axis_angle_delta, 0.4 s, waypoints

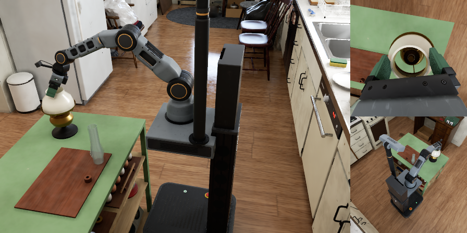R 694 70 261, 46 19 -87, 38 -93 1, 88. Base. Camera -249 1284 1017, 21 -81 -55, -97 -24 -2

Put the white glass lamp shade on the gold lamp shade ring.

position: 0.0 0.0 -0.1; rotation: 0.90 0.39 0.17 0.1; gripper: 9.4
base: 0.0 0.0 0.0
